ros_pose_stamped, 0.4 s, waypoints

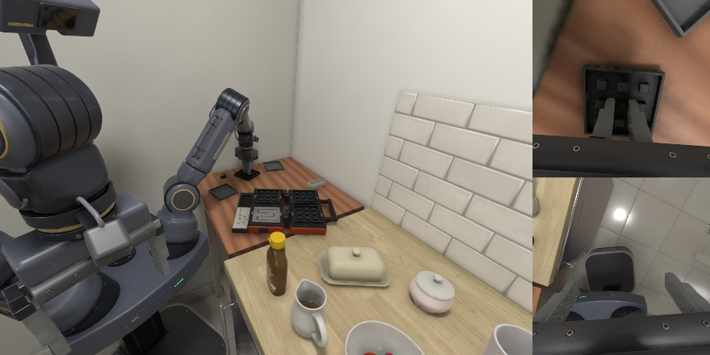R 422 -140 300, 0 0 -100, 0 -100 0, 110. L -15 639 24, 1 0 -100, 100 -3 1, 16. Base. Camera 677 -189 568, -50 72 -48, 82 57 0
right_pose: {position: {x: 0.4223, y: -0.1395, z: 0.2999}, orientation: {x: 1.000, y: 0.000, z: -0.001, w: 0.000}}
right_gripper: {position: 0.1100}
left_pose: {position: {x: -0.0149, y: 0.6389, z: 0.0235}, orientation: {x: 0.717, y: 0.697, z: 0.000, w: 0.003}}
left_gripper: {position: 0.0164}
base: {forward: 0.0000, left: 0.0000, turn_left: 0.000}

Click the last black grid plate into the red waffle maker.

right_pose: {position: {x: 0.4222, y: -0.1398, z: 0.2999}, orientation: {x: 1.000, y: 0.000, z: -0.001, w: 0.000}}
left_pose: {position: {x: -0.0145, y: 0.6394, z: 0.0152}, orientation: {x: 0.717, y: 0.697, z: 0.000, w: 0.003}}
left_gripper: {position: 0.0004}
